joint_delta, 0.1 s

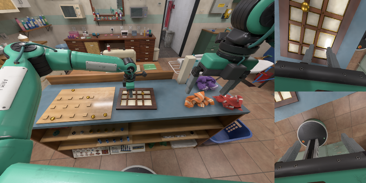R joints 120 54 -83 126 -56 104 -103, 385 -219 315, 0 0 -100, 0 -100 0, 110. L joints 105 26 -110 98 -78 75 -13, 581 76 85, 0 -1 -100, -99 -15 0, 34. Torso joints 596. Base. Camera 138 4 532, 72 5 -69, 6 -100 0

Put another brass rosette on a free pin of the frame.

R500500500500499500500500 L513567490583484499516500 B500500500
